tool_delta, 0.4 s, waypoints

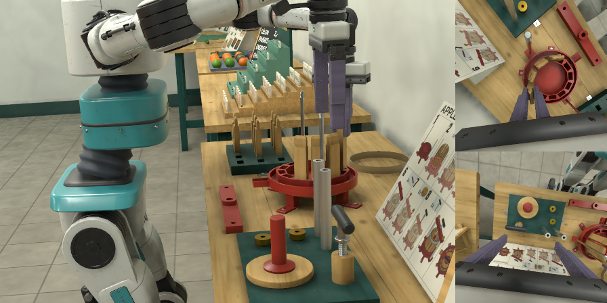R 170 251 1161, 0 100 0, -5 0 100, 128. L 254 376 1537, 0 100 0, -90 0 45, 15. Base. Camera 554, -1 26 97, 100 5 0

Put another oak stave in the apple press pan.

R500500500 L499500513500500500485 B500500500
